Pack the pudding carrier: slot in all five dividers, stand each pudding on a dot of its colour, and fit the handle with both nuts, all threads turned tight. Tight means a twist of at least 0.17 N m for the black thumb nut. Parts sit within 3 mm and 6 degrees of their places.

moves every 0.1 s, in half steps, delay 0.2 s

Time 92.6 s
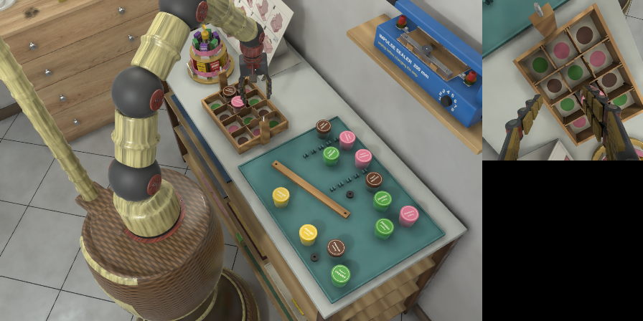C555 R490814544500600500400500496072e454667480

R592490443
R591490439
R588492436
R584492431
R580492427499502499500
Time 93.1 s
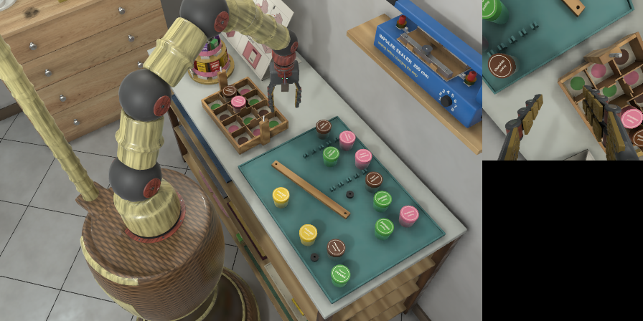C555 R515812530500600500400500496072e466667473

R576492420
R570492417
R566492415
R562492417
R553496422
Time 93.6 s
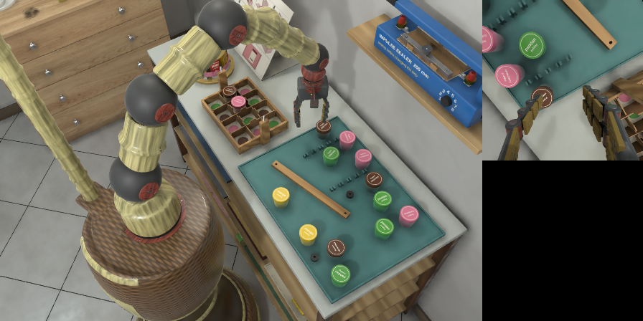C555 R536810511500600500400500497072e477667463

R543500429
R531510440
R522516454
R513520471
R507520485
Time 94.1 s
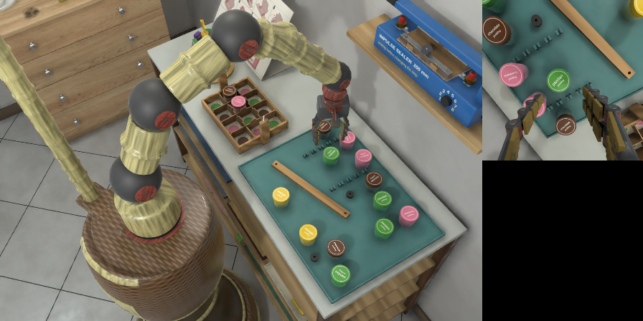C555 R548812493500600500400500497072e484668453

R500512494
hold
hold
R496496498
hold
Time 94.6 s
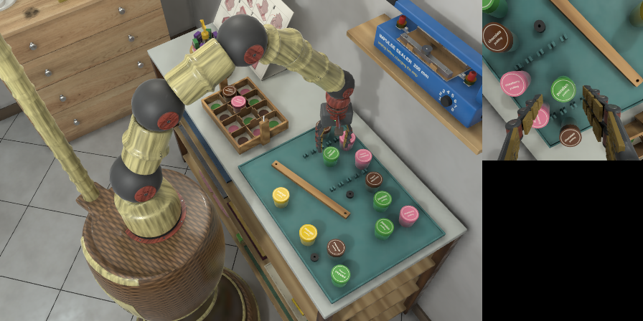C555 R550816490500600500400500497072e487670452

hold
R496496501
R494496503
hold
hold
hold
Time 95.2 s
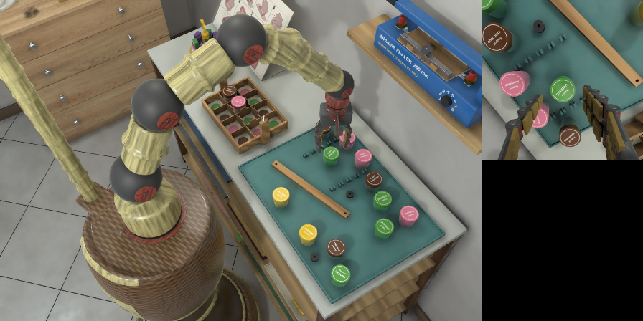C555 R550816490500600500400500497072e487670452

R497510494
R497524491
R497532491
R500530497
R496524498
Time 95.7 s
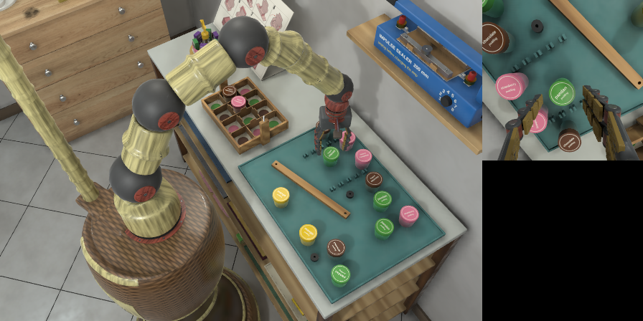C555 R550819489500600500400500497072e488672453

R496516498
R497504500
hold
hold
R497496500500502500477
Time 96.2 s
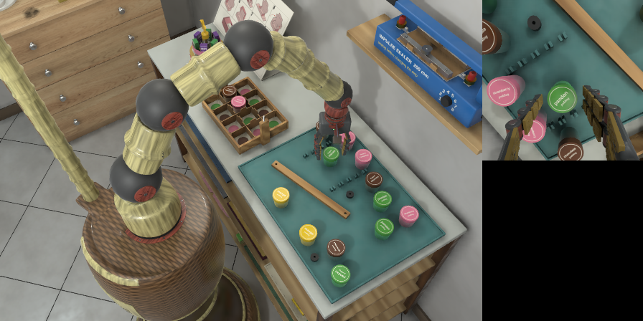C555 R550824489500600500400500497072e490675454

hold
hold
hold
hold
hold
hold
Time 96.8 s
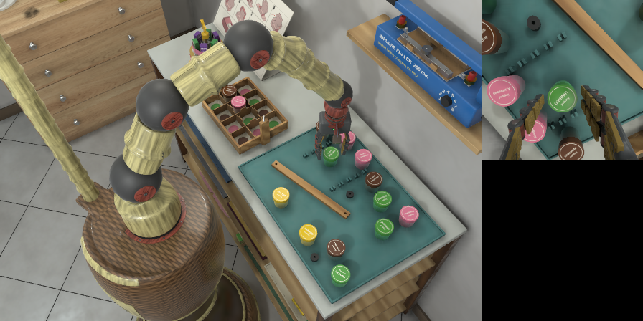C555 R550824489500600500400500498064e490675454

hold
hold
R499496499500500500496
hold
hold
hold
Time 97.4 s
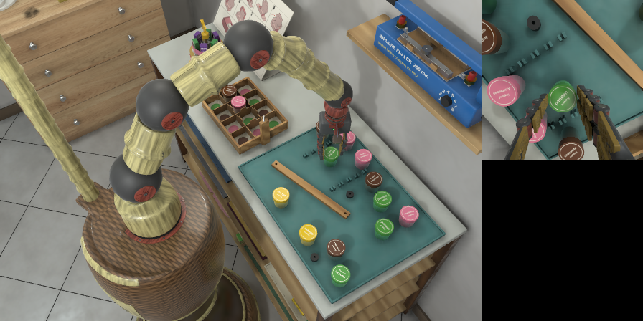C555 R550824489500600500400500498052e490675454

hold
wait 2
R497476500
R494452503
R488428517
R476422533500498500500
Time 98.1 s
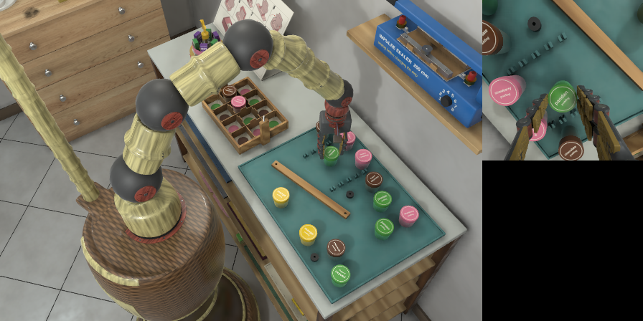C555 R550822489500600500400500498052e490675453

R462428558
R449440576
R438456586
R430466586
R422474580
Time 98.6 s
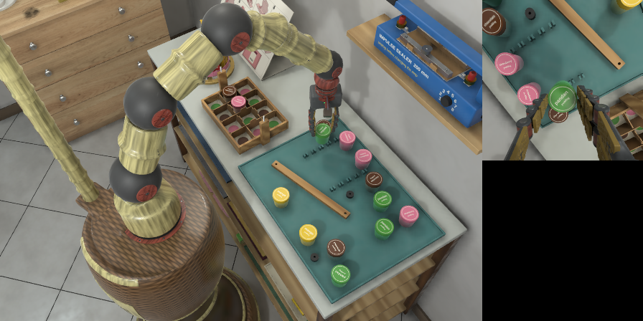C555 R541805502501600500400501497052e480665455

R417476576
R412478570
R408480566
R402482557501498501500
R398484550
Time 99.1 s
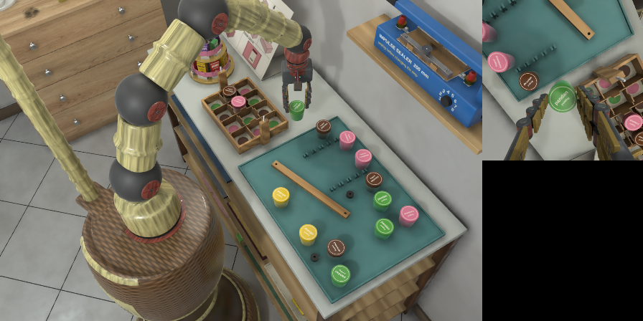C555 R520799522501600499400501497052e467660464

R396488541
R394494534
R403506526
R415516518
R435528510
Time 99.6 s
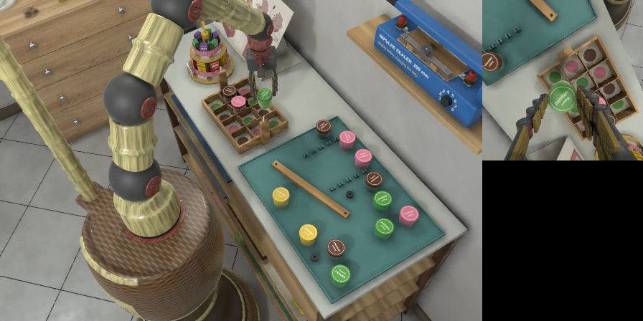C555 R493797534501600500400501496052e453656468

R453536503
R475538499
R489530500
R497514500
R499502496
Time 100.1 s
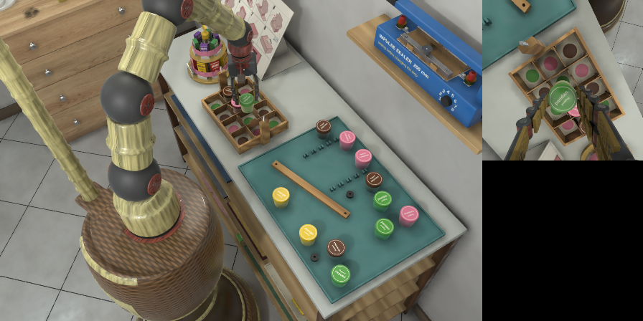C555 R479806537500600500400500496052e448658472

hold
hold
hold
hold
R503496497
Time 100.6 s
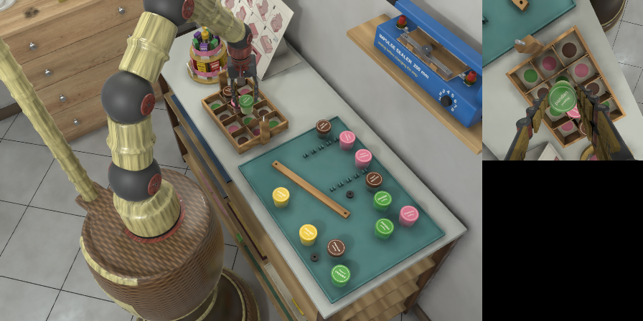C555 R479808537500600500400500496052e448659473

R504496496
hold
hold
hold
R499512496
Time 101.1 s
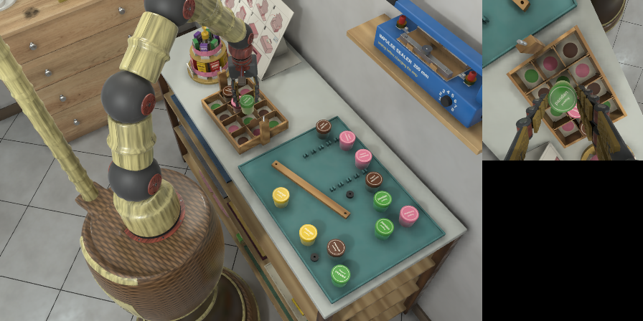C555 R480808537500600500400500496052e448660473

R499528496
R499544496
R501546499
R500544497
R500534497
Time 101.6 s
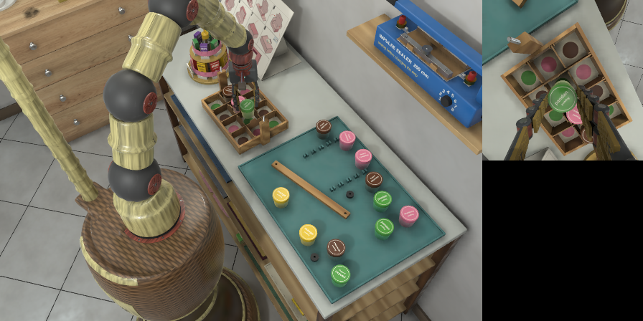C555 R479815536500600499400500496052e450663476

R499526496
R500518497501498499510
R500508497500498500508
R500500497501500501500
hold
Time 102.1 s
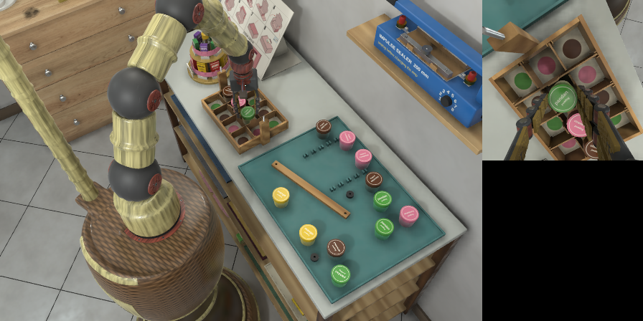C555 R479823536501600500400501495052e452669480

hold
hold
hold
hold
R504476499
R513458499500502500512
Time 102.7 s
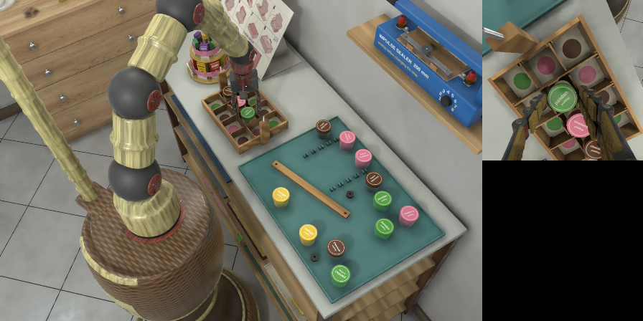C555 R479823536500600500400500495060e452669480

R541452500500506500500
R568462499500508500500
R593472500500510500500
R605480497500512500500
R608486489499512499500
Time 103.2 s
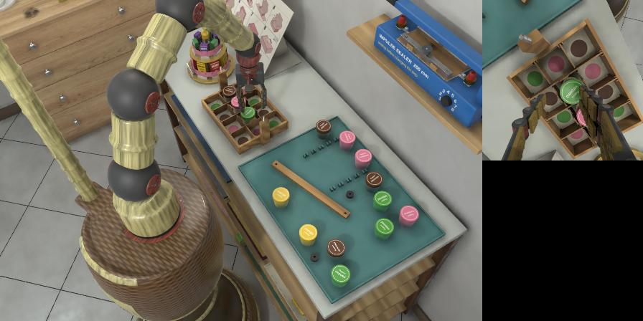C555 R487816537500600500400500499061e454666477

R608486483499512499500
R607488476501512499500
R605490472501512499500
R603492463500512497500
R603492457500512497500
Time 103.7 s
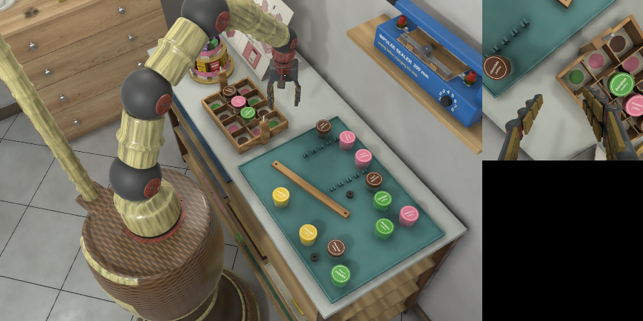C555 R515812535499600500400499510072e468670475

R600490452503512494500
R595492446503512492500
R591490442506512486500
R585492439509512483500
R577494438510512485500
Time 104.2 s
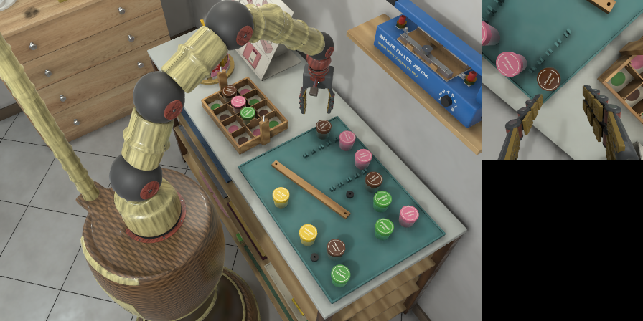C555 R542811524502600502402502520072e480674468

R565498441506510489500
R551508452502508496500
R538516461499506501500
R522522477497506506500
R509520486497504506500
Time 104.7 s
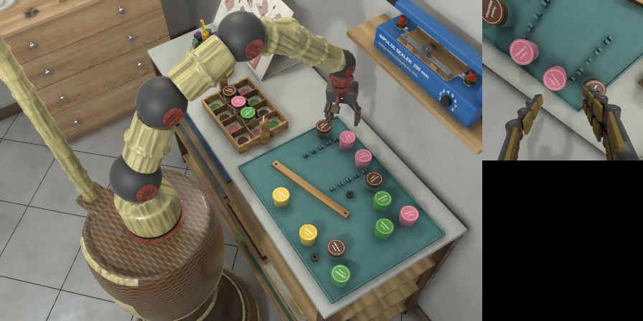C555 R562811510512599507405509530072e487674459

R500512494497502503500
hold
hold
hold
hold
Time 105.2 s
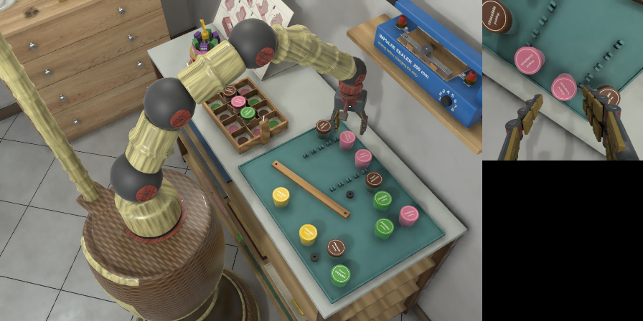C555 R565816506508600505406506533072e492678459

hold
R496496501
hold
hold
hold
R496510496496500507500
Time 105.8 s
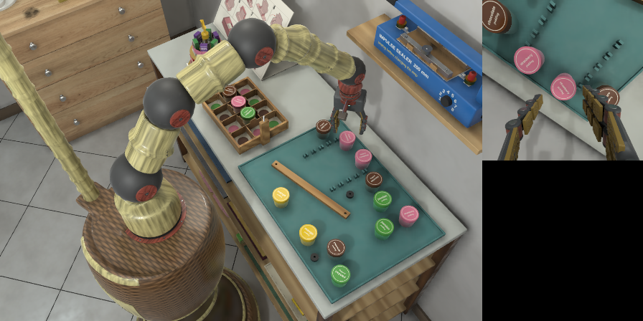C555 R565816506508600505406506533072e492678459

R496526493493500513500
R496538493493500513500
R499536496496500507500
R497526497
R496516498500500500500
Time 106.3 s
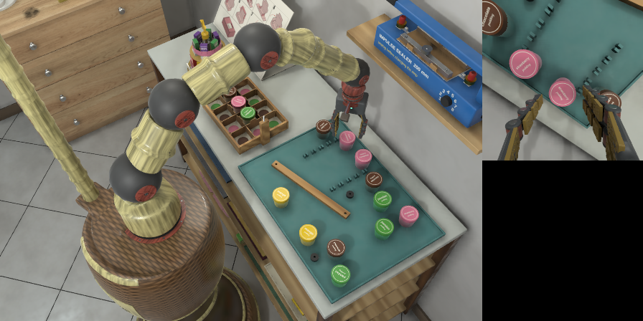C555 R565821506502600501405501532072e495684461

hold
hold
R499496501
R499498501500500500477
hold
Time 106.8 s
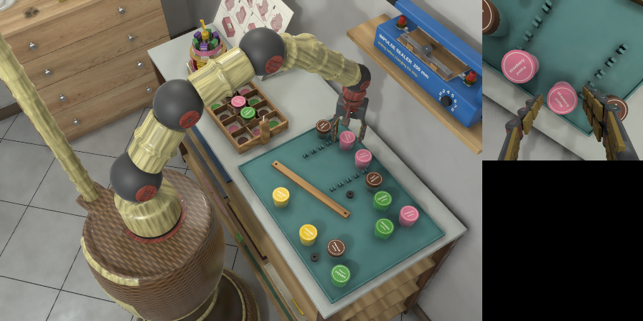C555 R565826505500600500405500532072e497687462

hold
R496494498
hold
hold
hold
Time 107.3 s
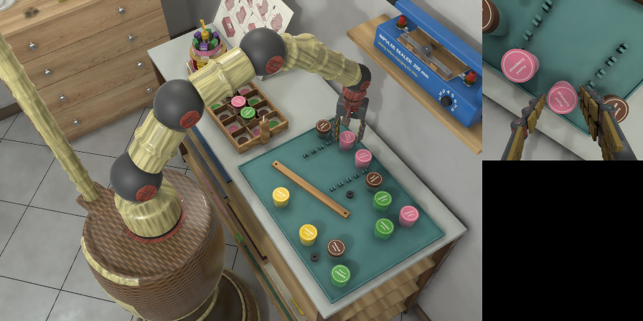C555 R565826505500600500405500532058e497688462

hold
R497496500500500500496
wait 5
R497476500501500499500
R497454500503500497500
R493430504507500487500
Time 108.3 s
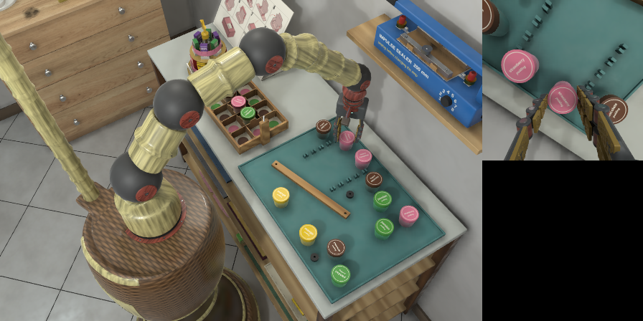C555 R565826505500600500405500532052e497687462

R483422508512500478500
R464416523510500479500
R442420538506500489500
R427440550499500501500
R415460553494500511500
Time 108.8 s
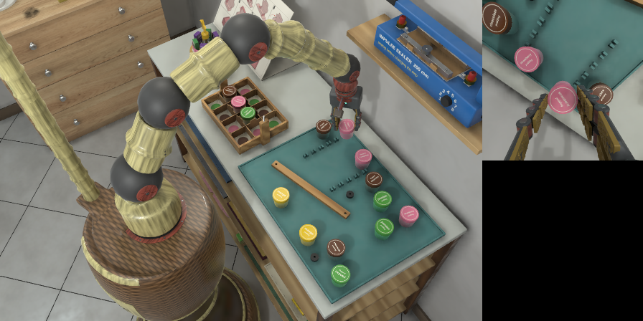C555 R560808509513599508406510533052e483669458

R405478551491502520500
R400486548488502522500
R397494543491500517500
R394500537
R392500531
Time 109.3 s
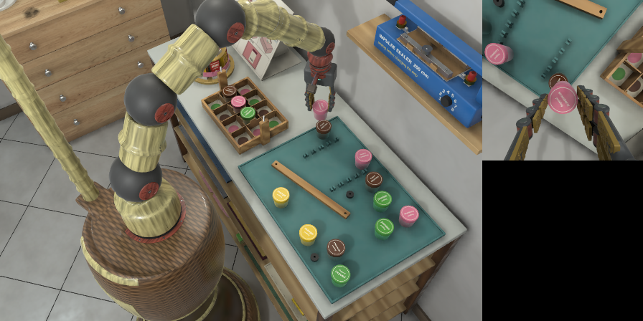C555 R539800521504600501406503533052e475665464

R390500527
R392498523500500503500
R391502518
R391502513
R391500507
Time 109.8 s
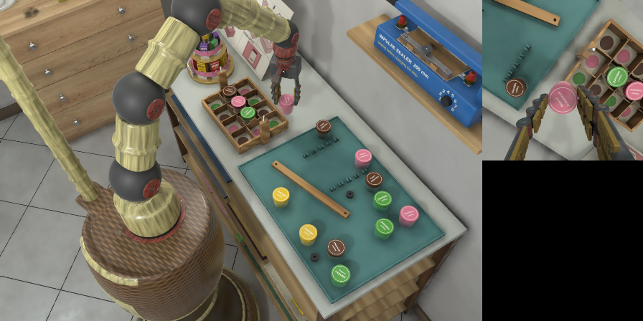C555 R509801529501600500406501533052e459659468

R392498500501502501500
R395500494
R404504492
R415508489
R432514490
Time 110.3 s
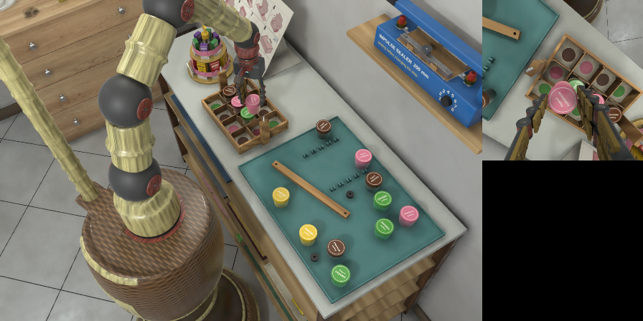C555 R483802530501600500406501534052e448655467

R448520489500500503500
R468522492
R483522494
R494512497
R499502496
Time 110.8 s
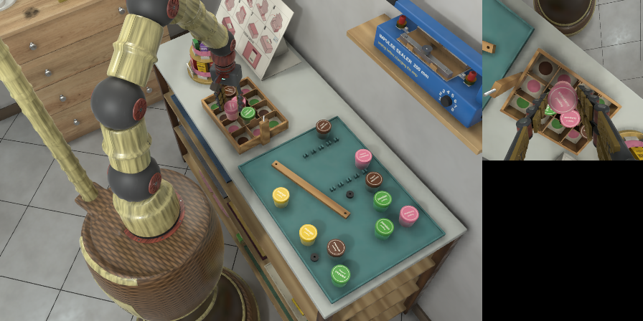C555 R466807528500600500406501534052e441655468

hold
hold
hold
hold
R503496497
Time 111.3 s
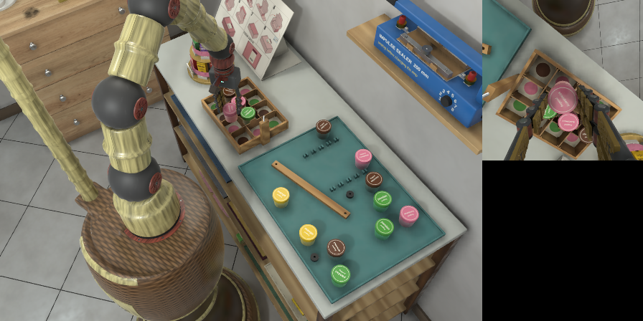C555 R465809528500600500406500534052e441656469

hold
hold
hold
R502512496
R500528494
R500544494
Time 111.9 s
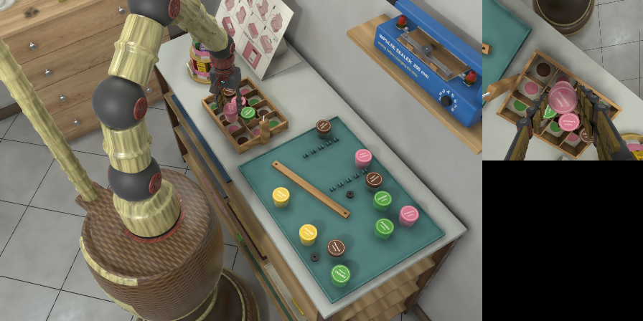C555 R466809528500600500406500534052e441656469

R500548497
R500544497
R500536497
R500526497
R500518497501500499510
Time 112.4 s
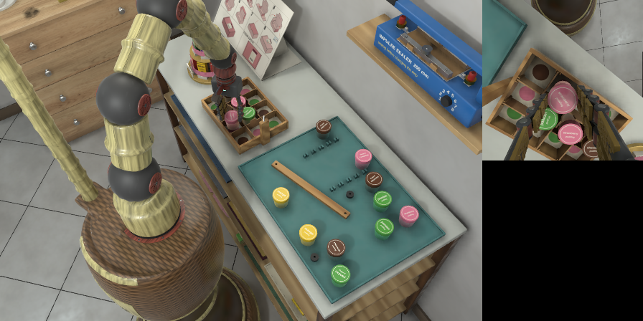C555 R466820528500600499406500534052e444662475

R500508497501500499508
hold
hold
hold
hold
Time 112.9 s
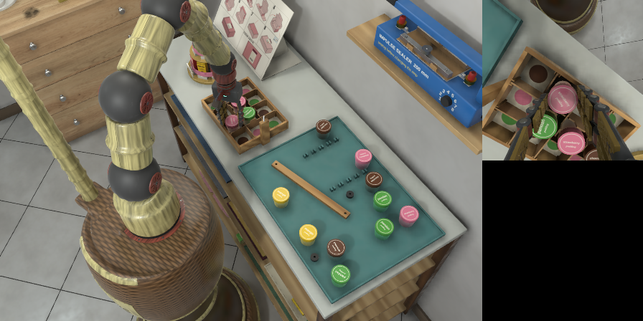C555 R466825527501600500406501534052e445665477

hold
hold
R501474499
R508454500500500500512
R534446509
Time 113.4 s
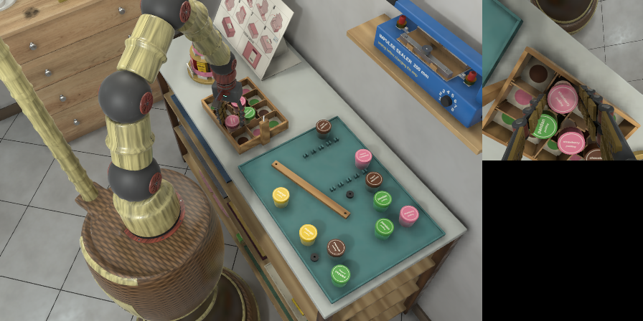C555 R466825527501600500406501534060e445665477

R563458517
R590468525
R605476524
R611482516
R613486509
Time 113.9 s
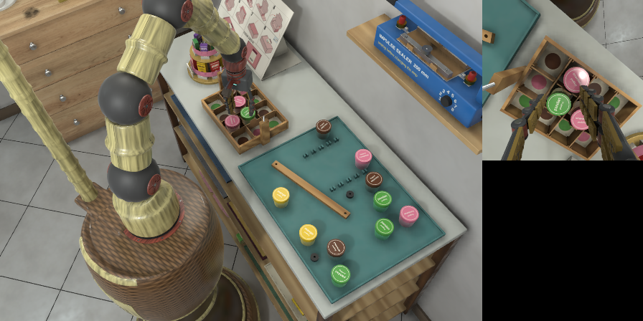C555 R477815531500600500406500534064e449662474

R612488499
R611488492
R611490480
R610492473
R607492465
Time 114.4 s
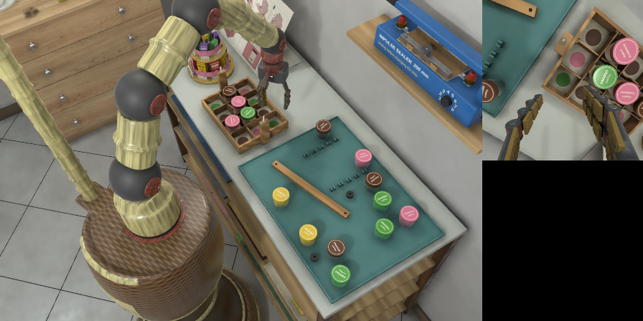C555 R507812534500600500406500534072e463667474

R603490457
R592494454
R580498454
R563506459
R548514466
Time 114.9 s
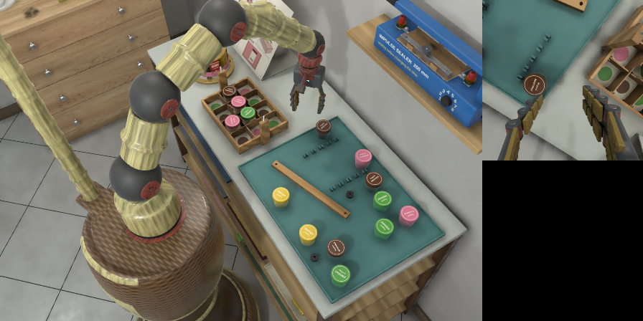C555 R534810526499600500406499534072e477672469

R529520478
R514522489
R503514494
hold
hold
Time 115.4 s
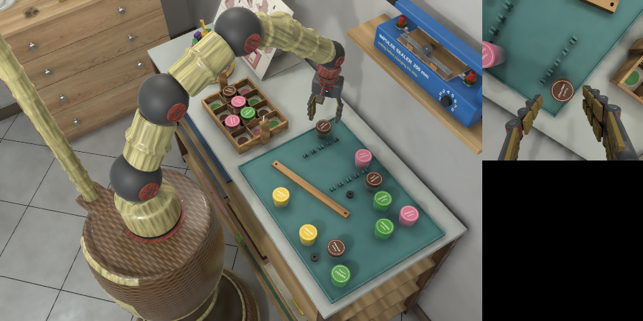C555 R546816519500600500406500534072e485677467

hold
hold
hold
R496498501
hold
R494496500
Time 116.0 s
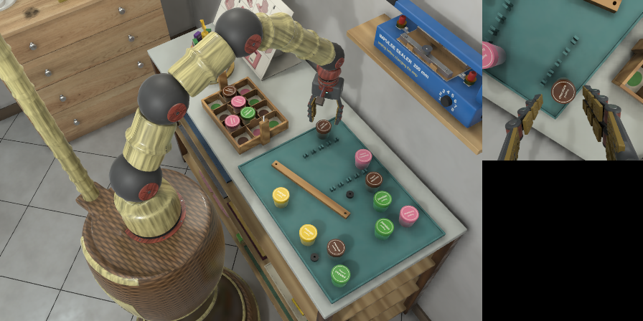C555 R546816518500600500406500534072e485677467

hold
hold
hold
R499512499
R500528497
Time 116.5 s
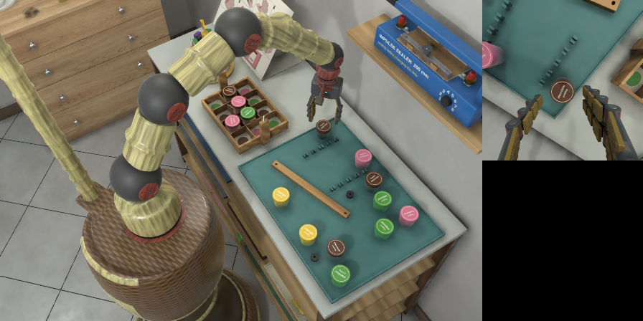C555 R546816519500600500406500534072e484677467

R500538497
R500534500
R499526499
R497516497
R499504499
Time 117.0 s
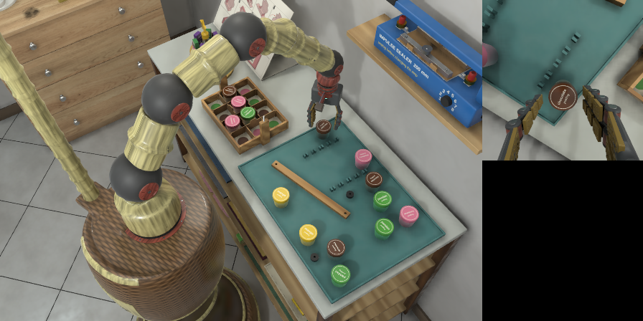C555 R546824519500600500406500534072e487682469

hold
hold
R497496500500500500477
hold
hold
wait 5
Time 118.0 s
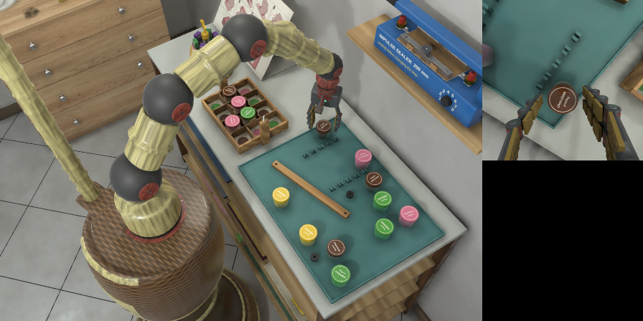C555 R546826519500600500406500534072e487683469

hold
hold
hold
hold
hold
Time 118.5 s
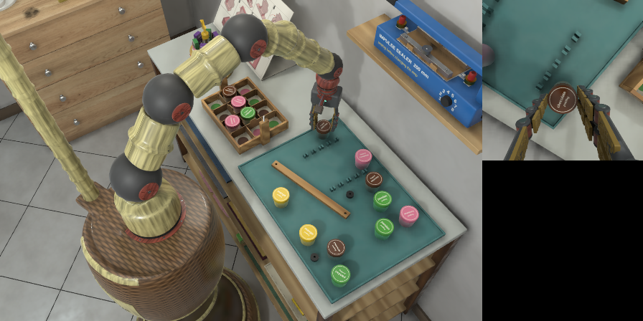C555 R546826519500600500406500534052e487683469

R499498499500500500496
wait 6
R499476499
R496452498
R482428504
R457422510
R429430518
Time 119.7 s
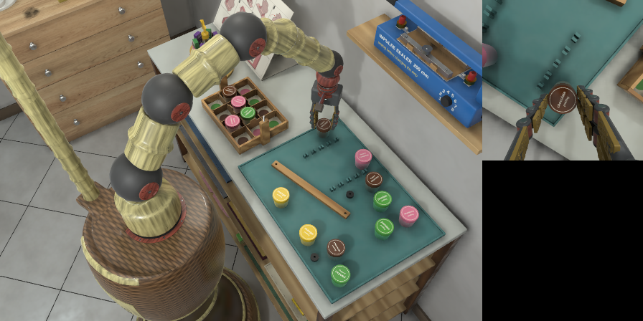C555 R546820519500600500406500534052e484678468

R407446524
R393466530
R390478530
R389486528
R390488530
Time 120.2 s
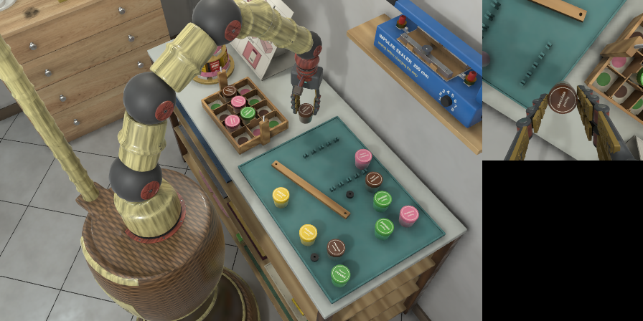C555 R527807523501600500406501534052e472667467

R389490528
R388492527
R389492528
R390492530
R390492530
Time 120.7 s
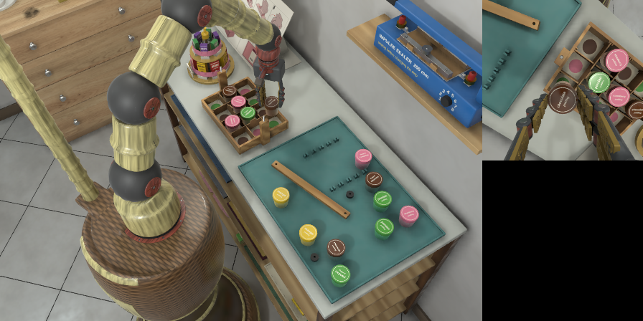C555 R498805531501600500406501534052e456660469

R395492528
R400496523
R410498522
R427506519
R444514514
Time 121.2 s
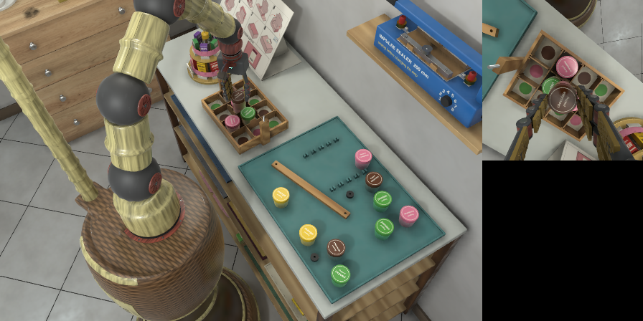C555 R468804539501600499406501534052e440657473

R466522508
R482522504
R493514498
hold
hold
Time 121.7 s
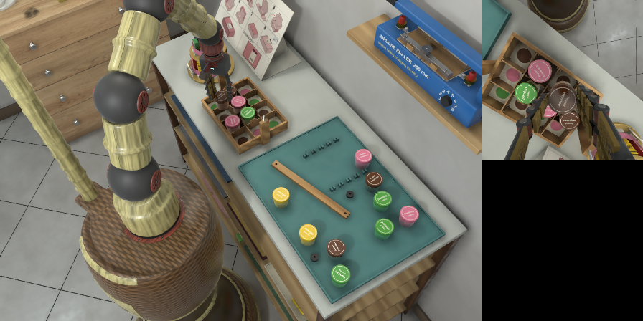C555 R457808542501600499406501534052e437659476

hold
hold
hold
R503496497
hold
hold
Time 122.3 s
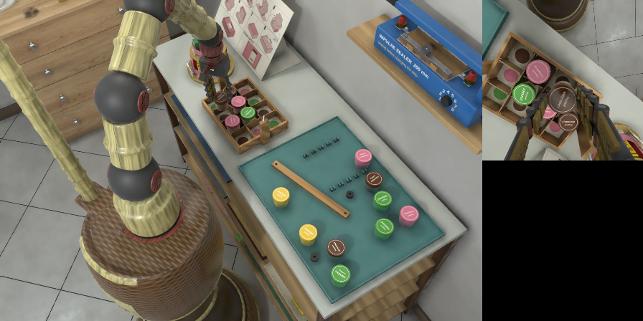C555 R457809542500600500406500534052e437659476

R502496496
hold
hold
R500512497
R500528494
R500542494
